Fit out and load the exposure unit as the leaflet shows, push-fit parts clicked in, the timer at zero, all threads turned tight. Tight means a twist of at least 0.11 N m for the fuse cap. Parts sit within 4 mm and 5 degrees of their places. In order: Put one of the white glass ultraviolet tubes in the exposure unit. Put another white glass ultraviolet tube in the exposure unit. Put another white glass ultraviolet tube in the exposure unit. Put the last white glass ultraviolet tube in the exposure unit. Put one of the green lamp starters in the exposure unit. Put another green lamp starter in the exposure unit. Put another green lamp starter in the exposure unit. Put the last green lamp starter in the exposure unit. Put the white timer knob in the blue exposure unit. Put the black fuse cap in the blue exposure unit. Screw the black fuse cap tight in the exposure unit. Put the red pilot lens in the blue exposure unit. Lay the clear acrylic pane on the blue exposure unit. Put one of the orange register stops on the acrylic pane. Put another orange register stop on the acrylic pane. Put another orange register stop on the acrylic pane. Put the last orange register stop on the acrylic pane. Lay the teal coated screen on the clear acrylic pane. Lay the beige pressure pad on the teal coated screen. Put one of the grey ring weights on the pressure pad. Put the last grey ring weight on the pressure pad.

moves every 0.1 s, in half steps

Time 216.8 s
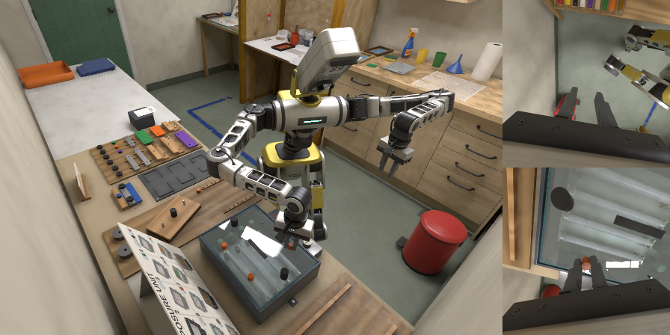C539 R534700390500600500407500537016e476646433 L628675456500600500447500585033e683625503

R500510500
R500510500
hold
hold
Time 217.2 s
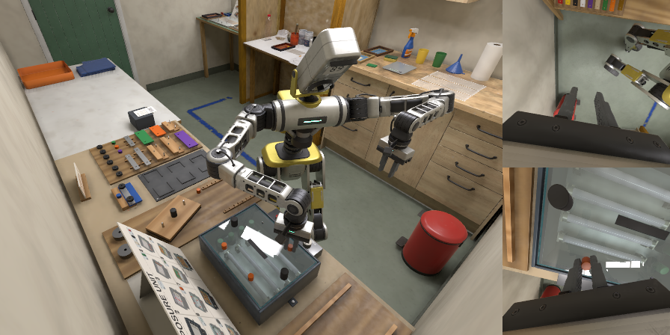C539 R534701390500600500407500537016e476646433 L628675456500600500447500585033e683625503

hold
R500506500
R500512500
R500518500
R500522500
R500522500
hold
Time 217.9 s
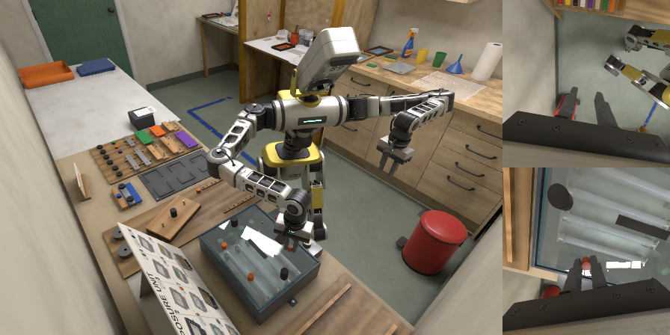C539 R534702390500600499407500537016e476647433 L628675456500600500447500585033e683625503

hold
R500508500
R500498500
R500496500
hold
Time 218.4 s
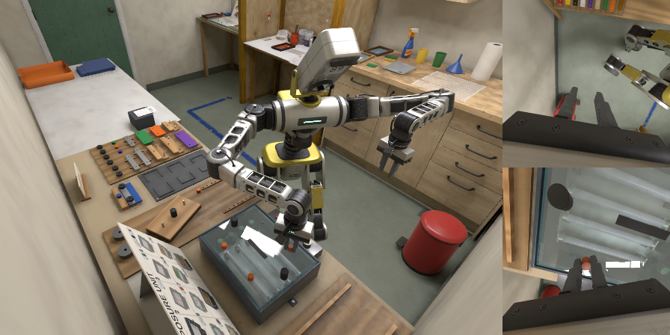C539 R534702390500600500407500537016e476647433 L628675456500600500447500585033e683625503

hold
R500496500
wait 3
R500500500
R500502500500500500511
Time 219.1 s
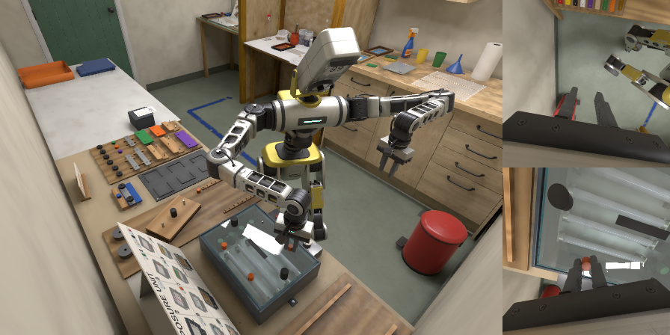C539 R534701390500600500407500537016e476647433 L628675456500600500447500585033e683625503

hold
hold
hold
R500500502
R500486504
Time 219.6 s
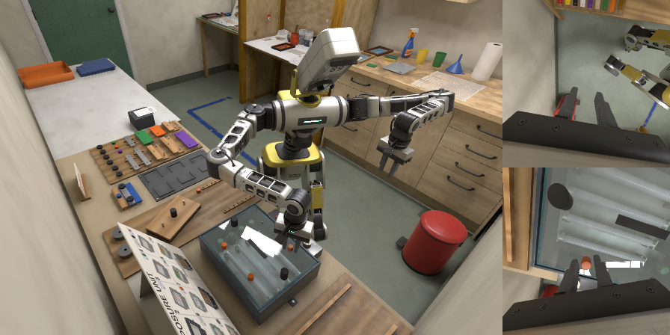C539 R534701390500600500407500537027e476647433 L628675456500600500447500585033e683625503

R498468506
R487456517
R472456530500500500505
R453466541
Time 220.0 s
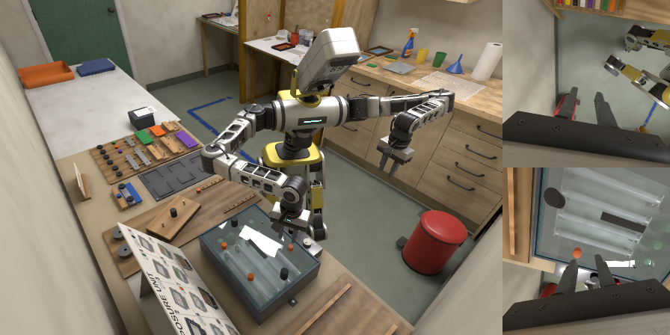C539 R530692395500600500407500537032e472643435 L628675456500600500447500585033e683625503

R439478552
R428488562e423488551
R420492567e420490561
R416496569
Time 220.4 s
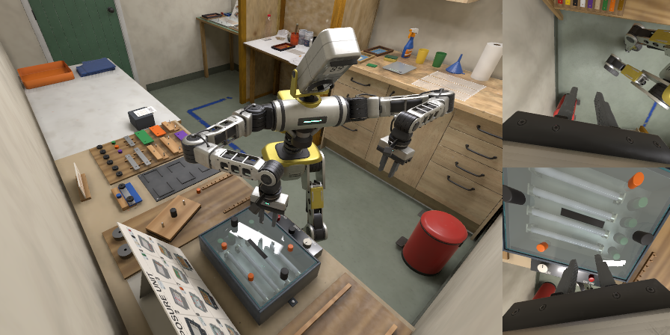C539 R514689409500600499407501537032e455641446 L628675456500600500447500585033e683625503

R416498569
R416498569
R416498569
R416498569
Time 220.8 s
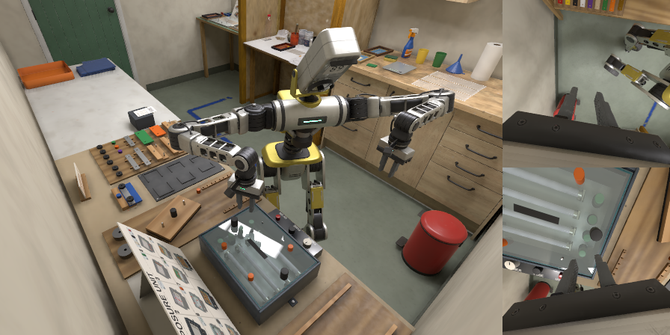C539 R495689424500600499407501537032e440642465 L628675456500600500447500585033e683625503

R416498567
R416498567
R416500569
R416500569
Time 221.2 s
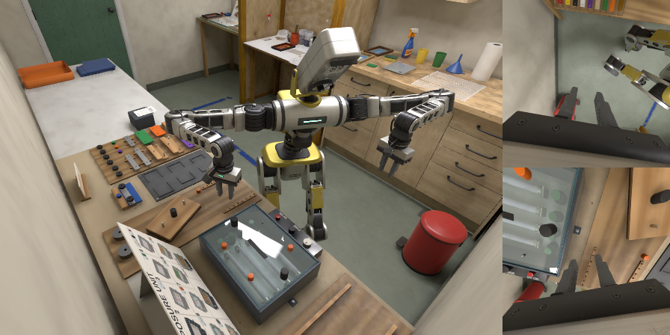C539 R476689439500600500407501537032e431643491 L628675456500600500447500585033e683625503

R418498567e491508620
R418500567e507514621
R418504569e515514617
R422510569e525510608
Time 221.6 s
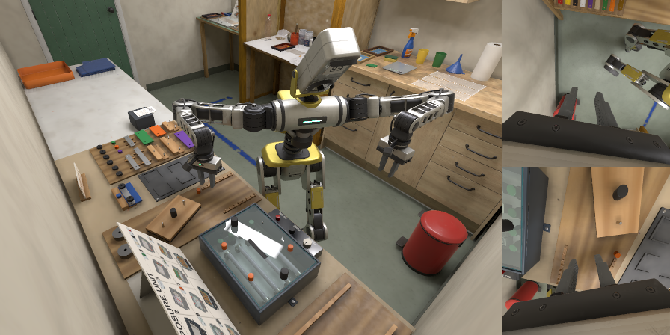C539 R460689452501600499407501537032e431645518 L628675456500600500447500585033e683625503

R426516568e532508602
R438526564e537508590
R450538561e537508578
R471552554e536510566
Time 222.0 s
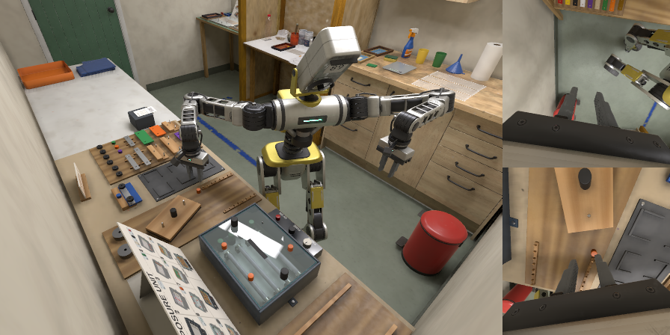C539 R447695467501600500407501536032e439647538 L628675456500600500447500585033e683625503

R489562545
R500556532
R503540522
R501520512
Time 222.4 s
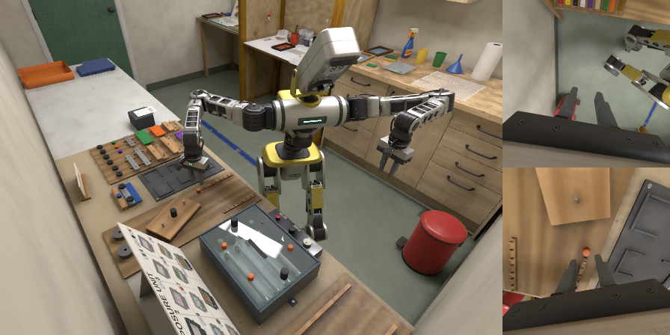C539 R446707475500600500407500537032e444648547 L628675456500600500447500585033e683625503

hold
hold
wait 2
R500510498
R500522496
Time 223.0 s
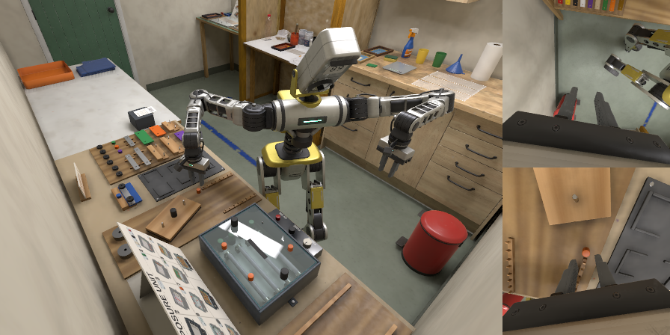C539 R446708475500600500407500537032e445648547 L628675456500600500447500585033e683625503

R500534498e498512496
R498542498e496508494
R498542498e493490490
R500536500500500500490e491478489
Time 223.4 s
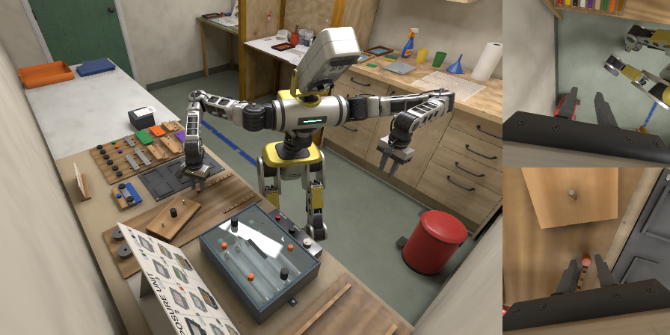C539 R445717474500600500407500537032e443648545 L628675456500600500447500585033e683625503

R500522500
R500510500
hold
hold
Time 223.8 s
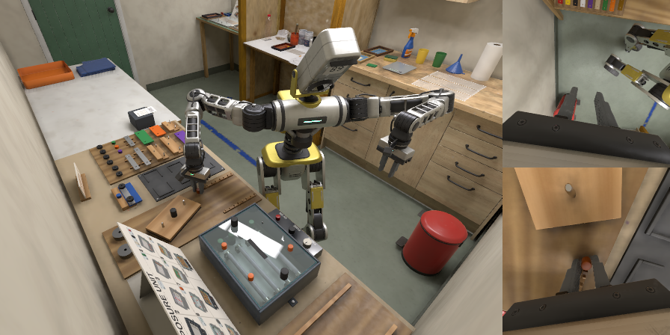C539 R445719474500600500407500537022e443647544 L628675456500600500447500585033e683625503

R500498500500500500496
hold
R500500500
R500500500500500500482
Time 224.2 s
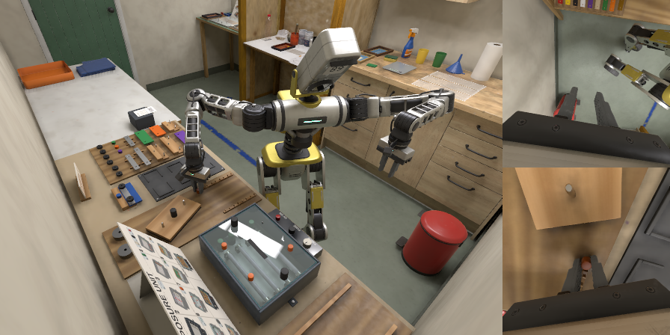C539 R445719474500600500407500537017e443647544 L628675456500600500447500585033e683625503

hold
hold
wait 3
R500484494
R499466488
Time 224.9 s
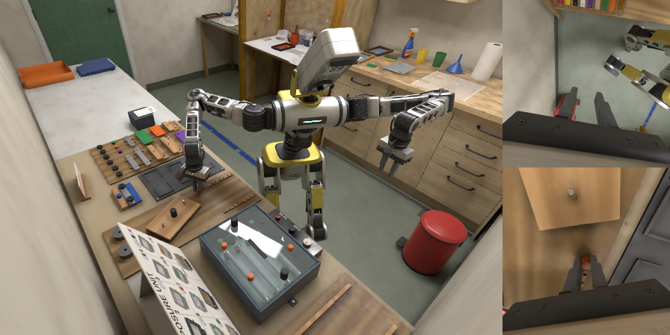C539 R445717474500600500407500537017e443646544 L628675456500600500447500585033e683625503

R499450482
R499440478e491498487
R499436476e487498481
R504436472e484496471
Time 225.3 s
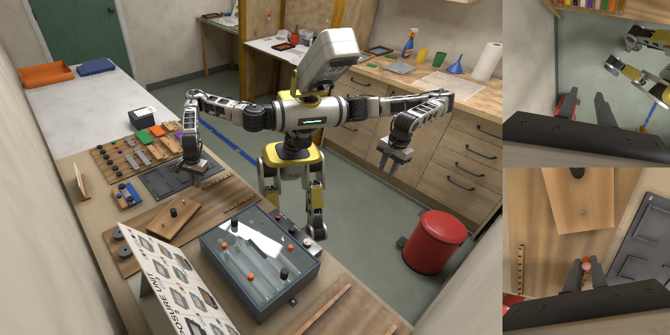C539 R445705469500600500407500537017e441645541 L628675456500600500447500585033e683626503

R516442465e478498463
R529452458e473496450
R543462451e470496436
R555468445e469496424
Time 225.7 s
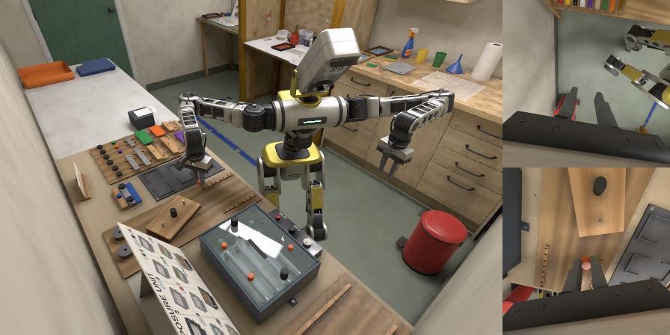C539 R453693459500600500407500537017e435645530 L628675456500600500447500585033e683626503

R568476436e470496404
R578484433e475498388
R584490431
R586494431
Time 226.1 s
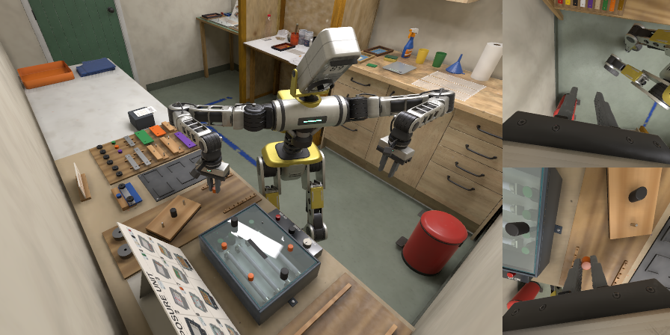C539 R468690446500600500407500537017e430644506 L628675456500600500447500585033e683625503

R586498433
R586498433
R588496435
R590494437
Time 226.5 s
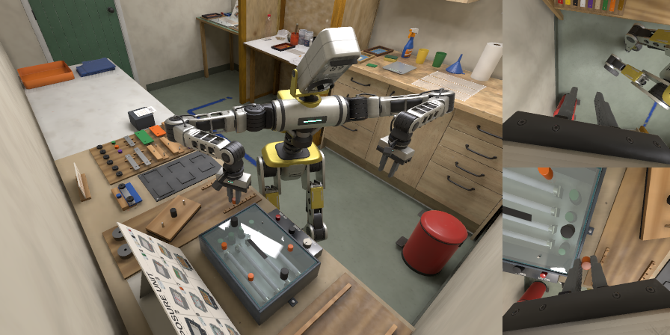C539 R489689430500600501407500537017e434643479 L628675456500600500447500585033e683625503

R594492442
R593496448
R583514457
R568532468e544504441
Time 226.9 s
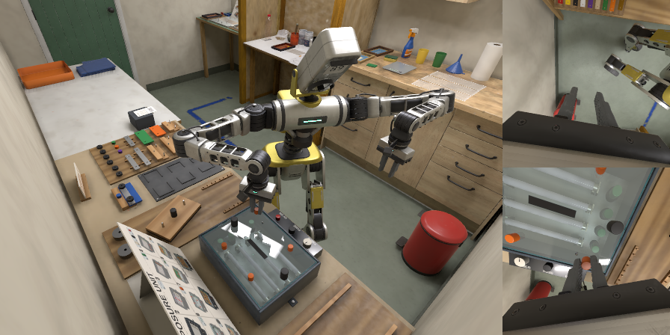C539 R507689420500600501407500537017e445643456 L628675456500600500447500585033e683625503

R541540484e526504468
R514536495
R502522500
hold
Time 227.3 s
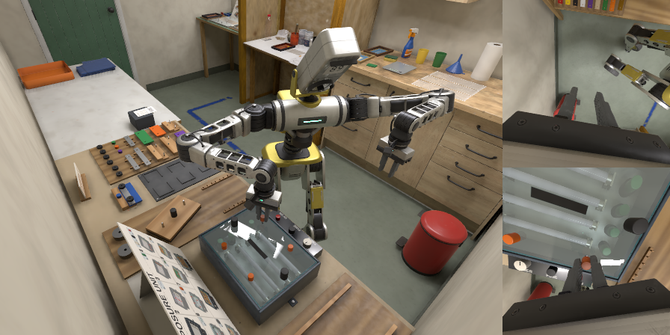C539 R512697418500600500407500537017e449645452 L628675456500600500447500585033e683625503

hold
hold
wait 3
R500508500
R500516500
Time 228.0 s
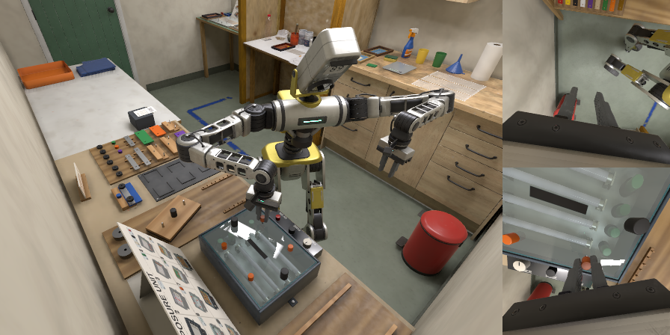C539 R512698418500600500407500537017e449645452 L628675456500600500447500585033e683625503

R500516500
R500512500
R500512500
R500510500
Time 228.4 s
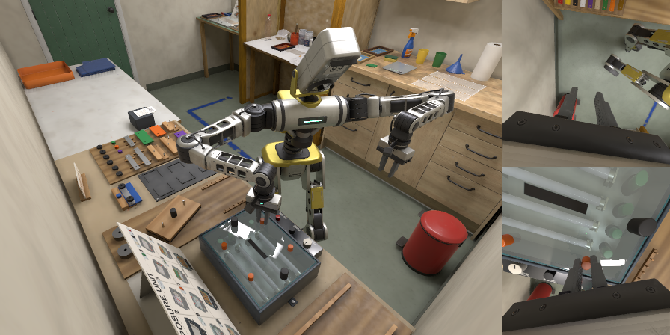C539 R512701418500600500407500537017e449646452 L628675456500600500447500585033e683625503

R500506500
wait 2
R500506500
R500512500
R500518500
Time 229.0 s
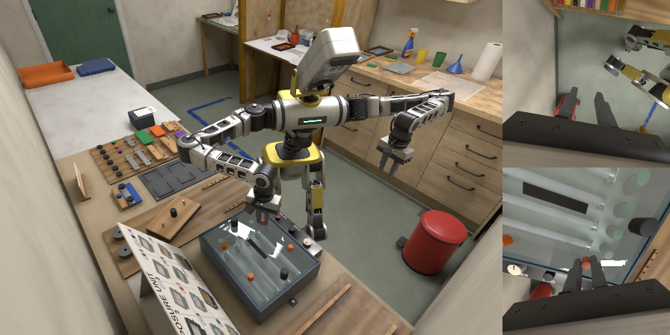C539 R512701418500600500407500537017e449646452 L628675456500600500447500585033e683625503

R498524500
hold
hold
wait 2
R498510500
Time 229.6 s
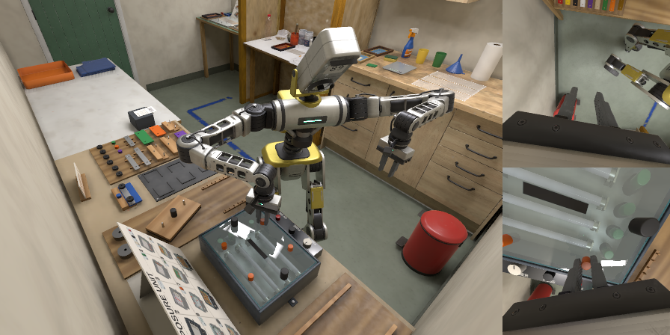C539 R512701418500600499407501537017e449646453 L628675456500600500447500585033e683625503

R498498500
R500496500
R500496500
hold
hold
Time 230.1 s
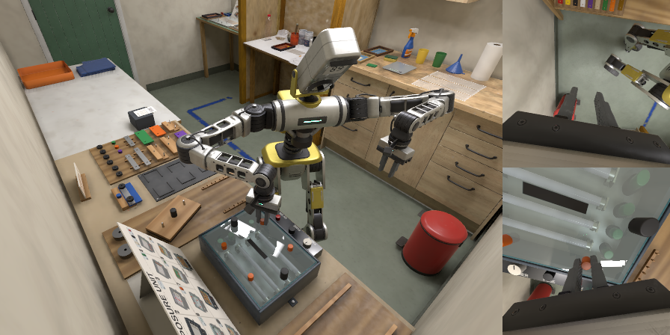C539 R512701418500600500407500537017e449646453 L628675456500600500447500585033e683625503

hold
R500500500
R500502500500500502510
hold
hold
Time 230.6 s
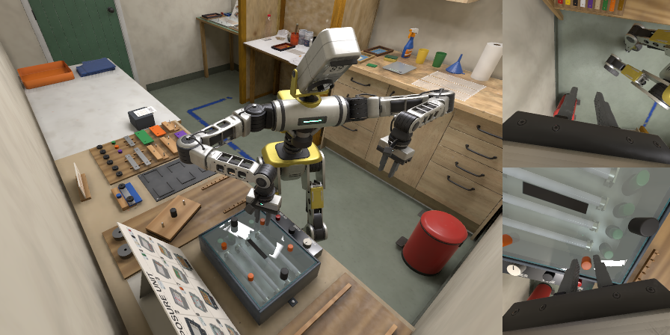C539 R512701418500600500407500537027e449646452 L628675456500600500447500585033e683625503

hold
R500498500
R500490500
R500478498
R500462498
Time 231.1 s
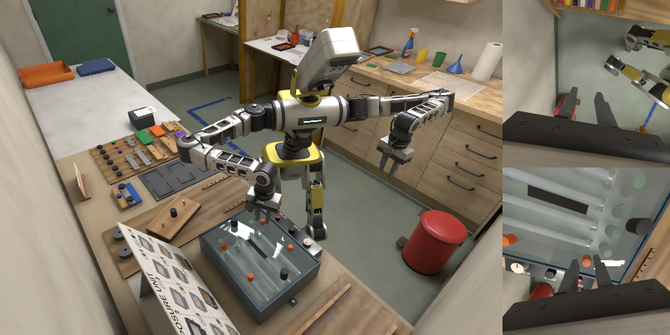C539 R512699417500600500407500537027e449646452 L628675456500600500447500585033e683625503

R500448498500500500507
R498442496
R498446496
R500470500
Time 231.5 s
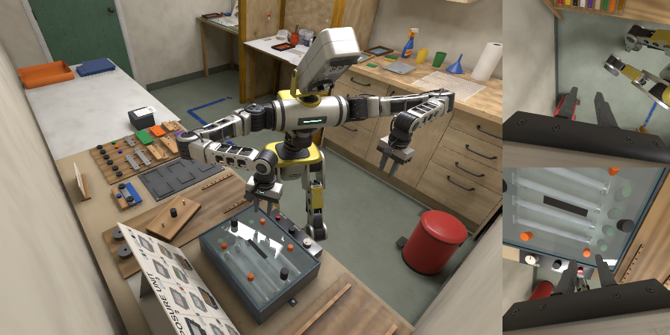C539 R512686417500600500407500537034e450642452 L628675456500600500447500585033e683625503

R502494506
hold
hold
R500502500
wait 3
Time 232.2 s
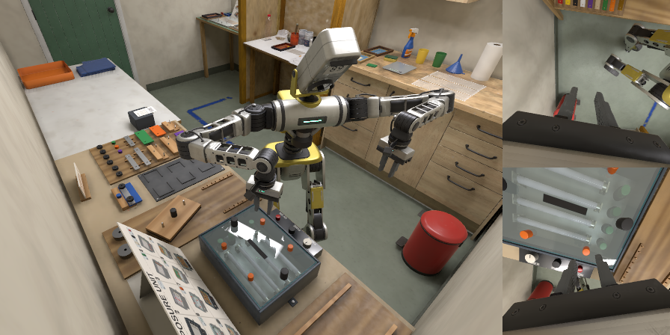C539 R512686418500600500407500537034e450642452 L628675456500600500447500585033e683625503

B500500504
B500500514
B500500529
R502500500 B500500544
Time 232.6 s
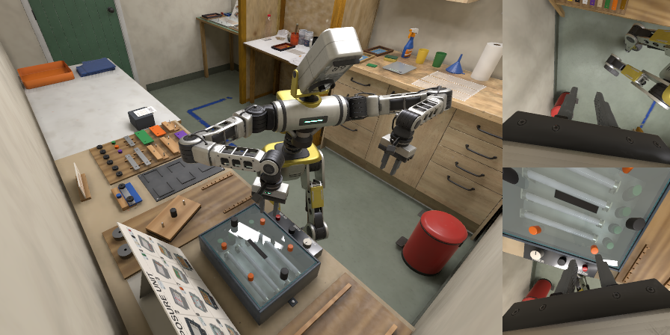C539 R519686415500600500405500531034e453642447 L632675460500600500442500581033e684625509

R504500500 L502500502 B501500556
B501500564
B501500569
B500500571
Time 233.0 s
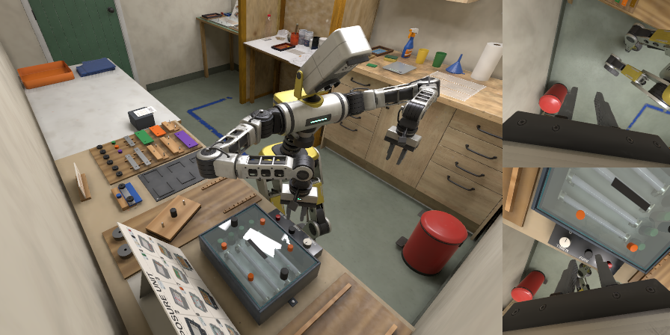C539 R542687409500600500401500511034e470642428 L644675477500600500427500568033e685625533

B500500568
B501500562
L500500500 B501500554
B500500542
